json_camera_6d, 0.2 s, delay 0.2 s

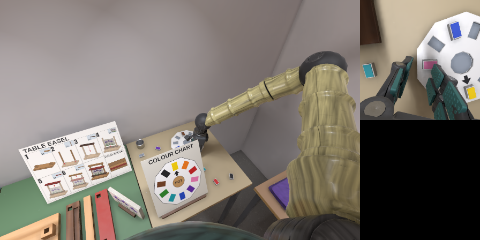R 90 174 1009, -12 72 69, -4 -69 72, 38. Base. Camera 884, 0 -72 -69
{"arm": {"position": [0.090, 0.174, 1.009], "rotation": [-0.993, -0.059, -0.106, -0.036, -0.693, 0.720], "gripper": 0.038}, "base": [0.000, 0.000, 0.000]}

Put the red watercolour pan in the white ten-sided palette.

{"arm": {"position": [0.137, 0.193, 0.983], "rotation": [-0.949, -0.311, 0.048, 0.255, -0.671, 0.697], "gripper": 0.038}, "base": [0.000, 0.000, 0.000]}
